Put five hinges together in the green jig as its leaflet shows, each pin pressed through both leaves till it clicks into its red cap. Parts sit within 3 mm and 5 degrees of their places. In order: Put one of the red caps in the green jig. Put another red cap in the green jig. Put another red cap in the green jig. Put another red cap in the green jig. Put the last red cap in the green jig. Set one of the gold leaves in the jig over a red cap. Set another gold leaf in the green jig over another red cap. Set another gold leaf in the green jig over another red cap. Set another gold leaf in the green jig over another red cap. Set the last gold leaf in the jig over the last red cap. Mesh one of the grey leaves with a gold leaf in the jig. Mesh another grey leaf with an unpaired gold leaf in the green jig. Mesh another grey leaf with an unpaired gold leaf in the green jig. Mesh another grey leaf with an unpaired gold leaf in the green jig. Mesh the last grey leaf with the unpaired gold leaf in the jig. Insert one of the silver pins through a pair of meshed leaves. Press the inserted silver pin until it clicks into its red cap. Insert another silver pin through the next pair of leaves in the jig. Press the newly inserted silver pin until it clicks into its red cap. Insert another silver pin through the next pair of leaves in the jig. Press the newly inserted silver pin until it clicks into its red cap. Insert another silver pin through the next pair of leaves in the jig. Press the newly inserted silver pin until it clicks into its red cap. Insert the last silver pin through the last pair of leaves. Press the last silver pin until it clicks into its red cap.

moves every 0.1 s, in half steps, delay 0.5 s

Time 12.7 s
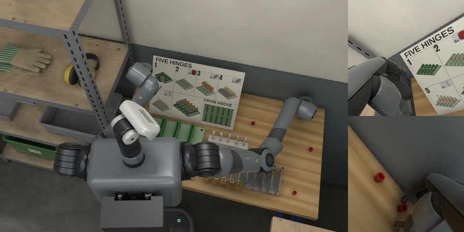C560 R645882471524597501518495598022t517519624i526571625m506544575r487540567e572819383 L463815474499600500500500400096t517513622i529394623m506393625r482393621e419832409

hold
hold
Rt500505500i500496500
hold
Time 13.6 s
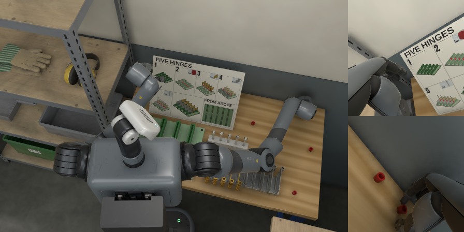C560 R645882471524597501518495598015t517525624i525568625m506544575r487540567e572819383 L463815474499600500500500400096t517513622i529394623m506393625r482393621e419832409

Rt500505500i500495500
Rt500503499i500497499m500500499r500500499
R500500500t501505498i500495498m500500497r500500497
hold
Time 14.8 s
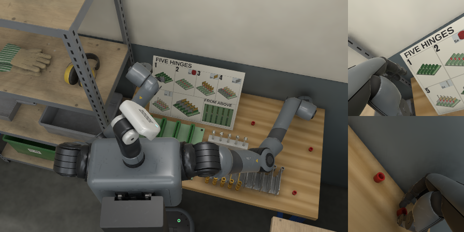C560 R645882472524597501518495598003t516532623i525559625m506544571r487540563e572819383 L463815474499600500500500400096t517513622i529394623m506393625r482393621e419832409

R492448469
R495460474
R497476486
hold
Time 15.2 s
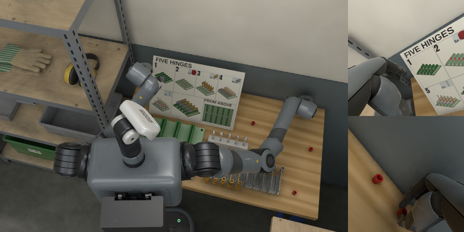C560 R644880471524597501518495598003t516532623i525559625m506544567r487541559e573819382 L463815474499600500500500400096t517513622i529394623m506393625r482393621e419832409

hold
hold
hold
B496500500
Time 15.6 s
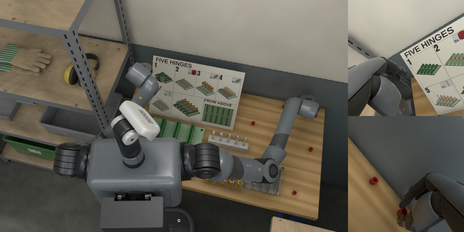C560 R643870466524597501518495598003t516532623i525559625m506545566r487542559e575819373 L463815474499600500500500400096t517513622i529394623m506393625r482393621e419832409

B483500500
R499498497 B468500500
B456500500
Rt503508498m500500499r500501499 B452500499
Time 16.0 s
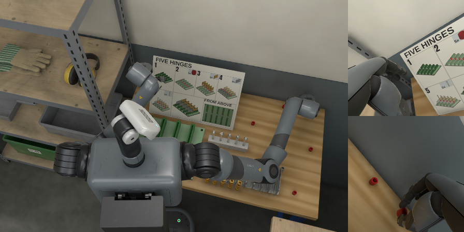C560 R643870466524597501518495598003t516532623i525559625m506545566r487542559e575819372 L463815474499600500500500400096t517513622i529394623m506393625r482393621e419832409

B455500499
B466500499
B483500500
hold
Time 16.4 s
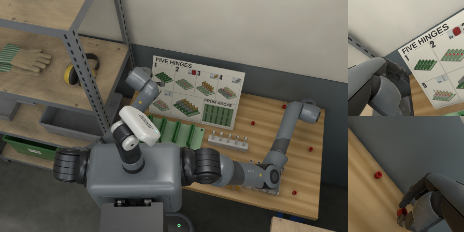C560 R643871458524597500518496598003t516532623i525559625m506545566r487542559e575819365 L463816466499600499500499400096t517513622i529394623m506393625r482393621e419832402

hold
Rt502506499i499494498m500499501r500499501
Rm500499502r500499502
Rm500499503
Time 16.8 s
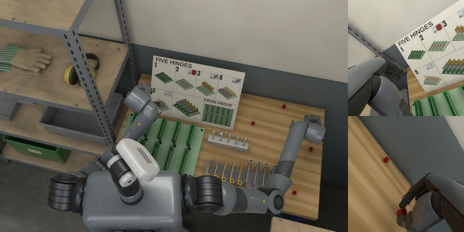C560 R643869437524597501518494598004t517532624i525559625m506545565r486543558e575819346 L463814445499600501500501400096t517513622i529394623m506393625r482393621e419832383

R500498496r500500502
Rm500500502
hold
hold
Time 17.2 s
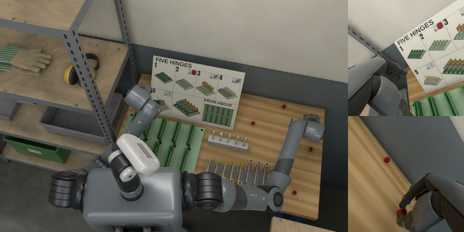C560 R643870440524597500518495598004t517532624i525559625m506545565r487542558e575819345 L463816448499600499500499400096t517513622i529394623m506393625r482393621e419832382

R499488497
R497478497
R489470494500496500500
R479468488500492500500
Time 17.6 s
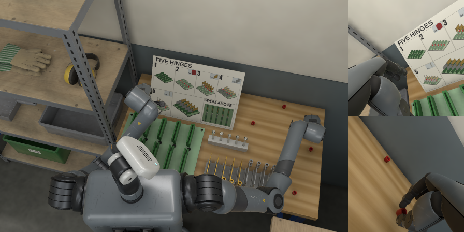C560 R643870438524597501518495598004t517531624i525559625m506544568r487542560e575819345 L463815447499600500500500400096t517513622i529394623m506393625r482393621e419832382

R459468474500486500500
R438468461500480500500
R421472453500474500500
R411478453499472502500t501507498
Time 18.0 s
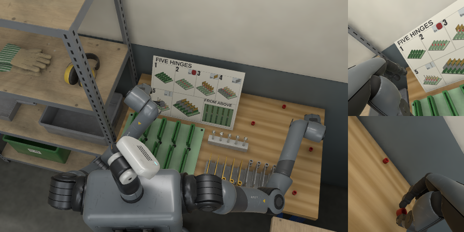C560 R642867438524597501517495598004t517531624i525559625m506544569r487542560e575819344 L463815447499600500500500400096t517513622i529394623m506393625r482393621e419832382

R405488458499472502500t501508498i499493498m500500499
R405498462499472502500r500500499
R405502462497470501500t501509498i499492497m500500498
R403502463497470501500t502509498r500500498
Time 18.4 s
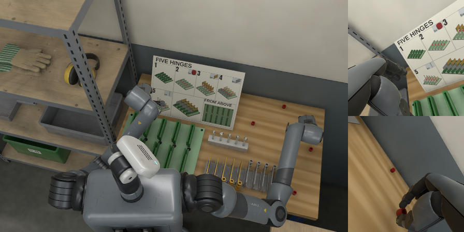C560 R632860432525597504505494600004t517531624i525559625m506544569r487542560e575819333 L463815447499600500500500400096t517513622i529394623m506393625r482393621e419832382

R402504465499472502500t502508498i499491497m500501498
R401504469499472502500t500505499i499496499
R398506474499472502500
R398506481499470502500t499497501i500504502m500499509r500498508
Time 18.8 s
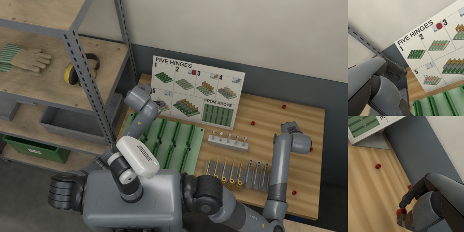C560 R612857423524597509484495599003t517532624i525559625m506544568r487542560e571820317 L463815447499600500500500400096t517513622i529394623m506393625r482393621e419832382

R399508490499470502500t499501501i500501502
R397508495499470502500i500500501r500499507
R397510500499472502500t500503501i500496501
R415510504499476502500
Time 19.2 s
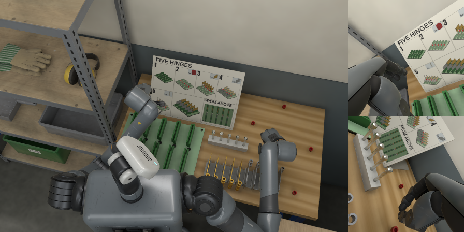C560 R590857416521597513464495593000t518539622i524552623m506545566r487542558e566819305 L463815447499600500500500400096t517513622i529394623m506393625r482393621e419832382

R456504505t501504499i500495499m500500499r500500499
Rt501508497i499492497m500500497r500500497
Ri499492497
R500500500500500500500t501504499i500495499m500500497r500500497
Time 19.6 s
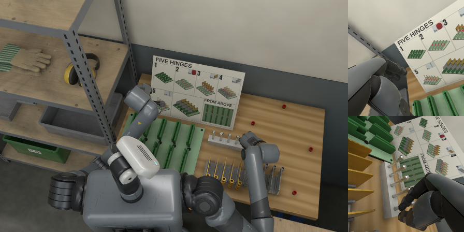C560 R568859414518597518444495583000t517539623i524554625m506544574r487540566e564818300 L463815447499600500500500400096t517513622i529394623m506393625r482393621e419832382

R505496498500502500500t501501499i500498499r500500499
R514492492500504500500t501493501i501507501m500500501r500500501
R530482483500510500500t500485500i502519501m500500503r500500503
R550472476500516500500t501484500i502519500m500500504r500500503
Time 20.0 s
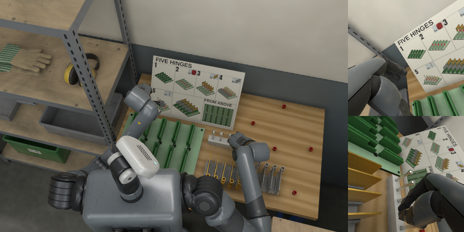C560 R559860415516597519438495578000t516541623i524551625m506544573r487540565e564818300 L463815447499600500500500400096t517513622i529394623m506393625r482393621e419832382

R565464469500520500500i501513500
R575460464499524502500t500494500i500505499r500500501
R581460462499526502500
R581462460498526499500
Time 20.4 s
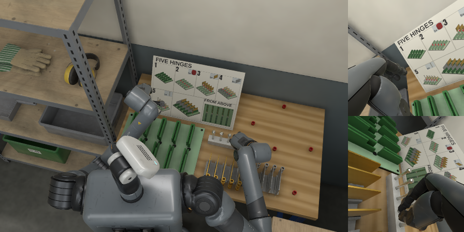C560 R561858413516597518440495579000t517538624i524553625m506544572r487540564e564817300 L463815447499600500500500400096t517513622i529394623m506393625r482393621e419832382

R583468461498526499500
R586480460500526500500
R588488459500526500500
R588494459498524499500
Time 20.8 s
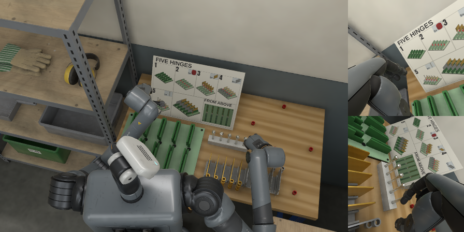C560 R576850406518597516453494588017t517524623i526570625m506544575r487540566e562814294 L463815447499600500500500400096t517513622i529394623m506393625r482393621e419832382

R583498461498524499500
R577500465500522500500
R559500473500518500500
R537500482498510499500
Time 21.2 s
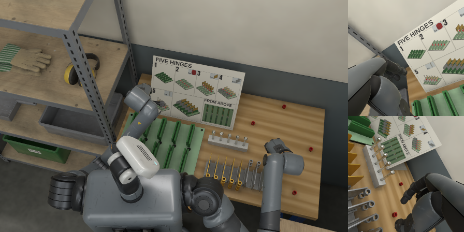C560 R595844397521597511472495596017t517523624i526570625m506544575r487540566e560812290 L463815447499600500500500400096t517513622i529394623m506393625r482393621e419832382

R521500491499506497500
hold
hold
hold
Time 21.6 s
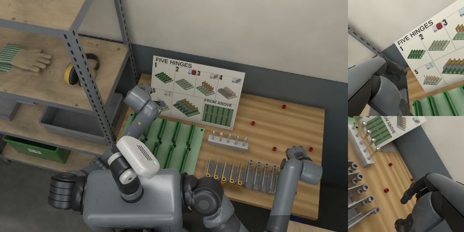C560 R613844388521597507489495599017t517523624i526570625m506544575r487540566e560811289 L463815447499600500500500400096t517513622i529394623m506393625r482393621e419832382

hold
R496500511500492500500
R493498525500484500500
R489498541500474500500
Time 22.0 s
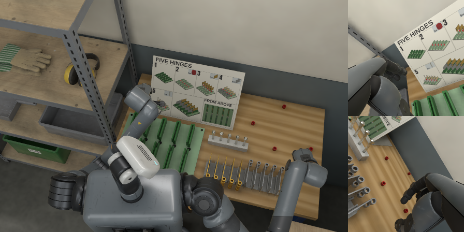C560 R617844387522597506493496600017t517523624i526570625m506544575r487540566e560811289 L463815447499600500500500400096t517513622i529394623m506393625r482393621e419832382

R487500553500466500500
R487502557500464500500
R486506555502464501500
R486516548502462501500
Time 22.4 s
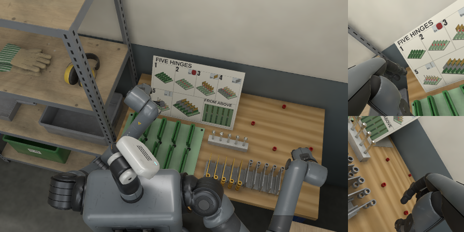C560 R616844388522597507489496599017t517523624i526570625m506544575r487540566e561811290 L463815447499600500500500400096t517513622i529394623m506393625r482393621e419832382

R488528543500462500500
R492538538500464500500
R492546531500464500500
R493550529501464498500
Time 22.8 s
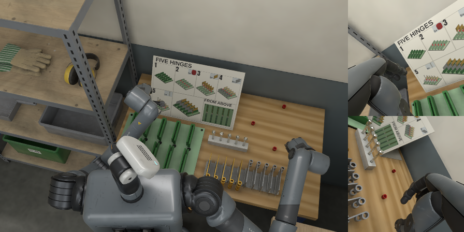C560 R614845400520597512464496593017t517523624i526570625m506544575r487540566e568810297 L463815447499600500500500400096t517513622i529394623m506393625r482393621e419832382

R492550531503462499500
R492550531500464500500
R493550529500464500500
R493550529500464500500
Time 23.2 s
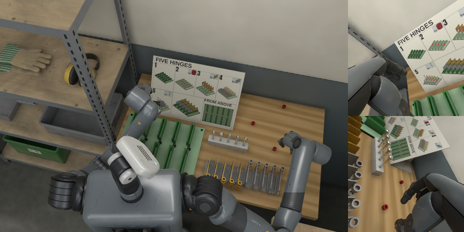C560 R611852409515597517439495579017t517523624i526570625m506544575r487540566e575810308 L463815447499600500500500400096t517513622i529394623m506393625r482393621e419832382

R495548530501464498500
R495538524501472498500
R496526516500482500500
R497512507500490500500
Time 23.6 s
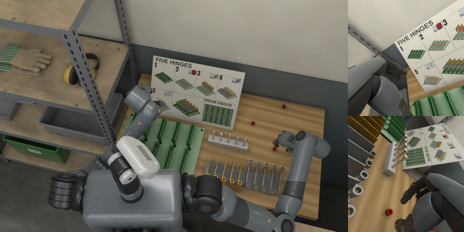C560 R609863416510597522419495559017t517523624i526570625m506544575r487540566e578812320 L463815447499600500500500400096t517513622i529394623m506393625r482393621e419832382

hold
hold
R501500498
R500502500
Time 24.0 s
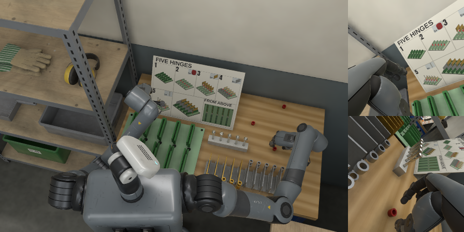C560 R608873422504597524408495538017t517523624i526570625m506544575r487540566e579813334 L463815447499600500500500400096t517513622i529394623m506393625r482393621e419832382

R497508501
R495516502
R494526504
R497532503
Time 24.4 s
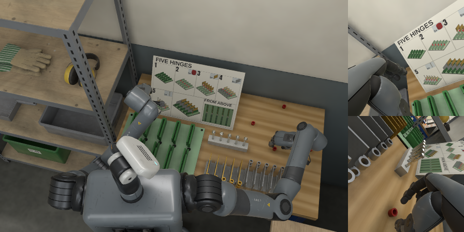C560 R607874423504597524406495535017t517523624i526570625m506544575r487540566e579813337 L463815447499600500500500400096t517513622i529394623m506393625r482393621e419832382

R497526501
R497518501
R500508500
R500502500
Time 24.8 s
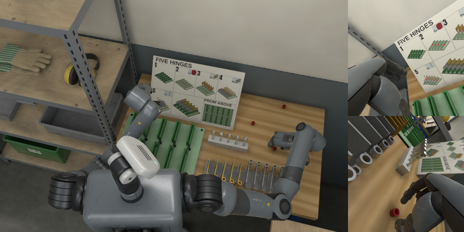C560 R607877423504597524407495535017t517523624i526570625m506544575r487540566e579814337 L463815447499600500500500400096t517513622i529394623m506393625r482393621e419832382

hold
Rt500504500i500498500
Rt500506500i500496500
hold
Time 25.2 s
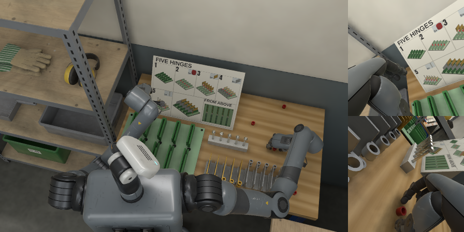C560 R606882424504597524407495535017t517523624i526570625m506544575r487540566e577816339 L463815447499600500500500400096t517513622i529394623m506393625r482393621e419832382

Rt500505500i500496500
Rt500504500i500496500
Rt500504500i500496500
Rt500504500i500496500
Rt500504500i500495500
